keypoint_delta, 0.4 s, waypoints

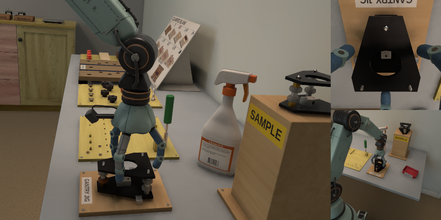R -41 372 644, 0 100 0, 29 0 96, 101, tips 0 -59 146, 51 29 147, -51 29 147. Base. Camera 440, 3 34 94, 99 -10 0

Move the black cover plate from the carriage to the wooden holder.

R500499500504501513496501487t500508500i491495500m509495500 B500500500
